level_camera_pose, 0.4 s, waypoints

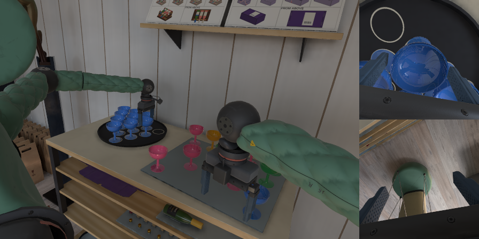R 132 376 430, 0 100 0, 72 0 -69, 110. L -169 510 1246, 0 100 0, -48 0 -88, 101. Base. Camera 611, 2 37 93, 100 -6 0
R533594357500600500572500431110 L458628562500600500452500412101 B500500500

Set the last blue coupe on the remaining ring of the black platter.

L463615555500600500453500412101
